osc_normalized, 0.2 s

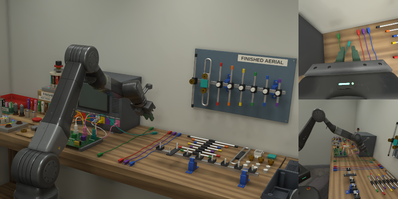R 587 531 101, 49 44 -75, 64 -77 -3, 21. Base. Camera 99 -1245 644, 26 94 -24, 97 -25 4

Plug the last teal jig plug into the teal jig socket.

[0.055, 0.010, -0.204, -0.024, -0.019, 0.035, 0.62, 0.000, 0.000, 0.000]
